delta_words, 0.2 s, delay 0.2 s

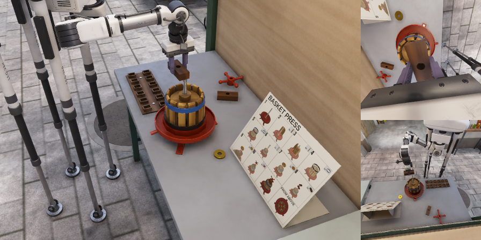R -14 700 1145, 0 100 0, -90 0 -44, 41. Base. Camera 1798, -1 64 77, 100 1 0

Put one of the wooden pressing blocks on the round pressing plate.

R left 1 down 5 away 15 cw 7 close 10 B500500500
